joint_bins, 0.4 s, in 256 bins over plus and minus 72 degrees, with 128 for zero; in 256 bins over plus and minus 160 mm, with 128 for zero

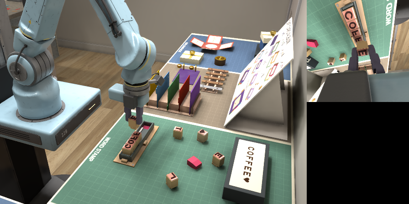R joints 0 23 -15 119 -3 45 65, 474 -83 90, 0 0 -100, -99 11 0, 23. Torso joints 462. Camera 761 -715 563, -31 80 -52, 93 36 0

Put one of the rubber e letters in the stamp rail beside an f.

126 134 132 129 131 119 126 1 128
